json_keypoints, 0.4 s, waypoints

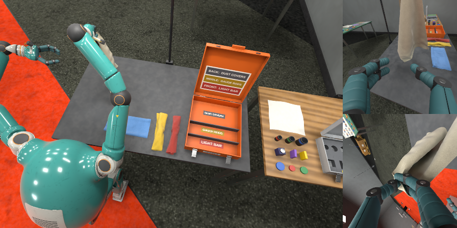R 651 -22 490, 74 23 -64, -68 25 -69, 0, tips 0 -2 145, 12 -4 144, -12 5 147. L 605 243 327, 35 -84 -41, -94 -32 -15, 44, tips 0 31 145, 12 -31 146, -12 -30 146. Base. Camera -51 -524 1124, 46 4 -89, 18 -98 5
{"right": {"points": [563.2, -50.1, 566.5, 658.2, -24.5, 497.1, 644.6, -19.6, 483.2], "thumb": [0.0, -1.6, 144.6], "index": [11.5, -3.6, 144.0], "middle": [-11.5, 4.7, 147.4]}, "left": {"points": [563.1, 344.2, 376.2, 574.9, 232.8, 322.5, 635.2, 253.1, 332.1], "thumb": [0.0, 31.2, 145.2], "index": [11.5, -30.5, 146.2], "middle": [-11.5, -29.9, 146.3]}, "base": [0.0, 0.0, 0.000]}

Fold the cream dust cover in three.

{"right": {"points": [563.1, -50.0, 566.5, 658.1, -24.5, 497.1, 644.6, -19.6, 483.3], "thumb": [0.0, 25.0, 126.2], "index": [11.5, -19.7, 133.5], "middle": [-11.5, -20.8, 133.5]}, "left": {"points": [563.1, 344.2, 376.2, 574.8, 232.7, 322.5, 635.3, 253.2, 332.2], "thumb": [0.0, 31.4, 144.9], "index": [11.5, -31.0, 146.0], "middle": [-11.5, -30.1, 146.2]}, "base": [-0.2, -0.1, 0.000]}
